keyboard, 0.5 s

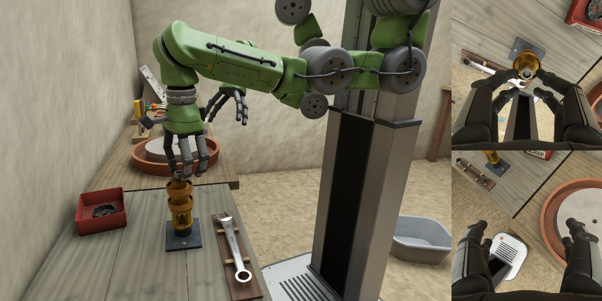R -9 241 937, -29 82 -49, -78 9 62, 126, tips 18 -74 147, 18 74 147, -18 74 147, -18 -74 147. L -89 262 569, 0 100 0, -57 0 82, 27, tips 19 22 147, 18 -22 146, -18 -21 146, -18 20 146. Base. Camera 425, 0 36 93, 100 1 0

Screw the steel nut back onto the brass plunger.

L> a17 f1 w7 q58 ring 0 1 0
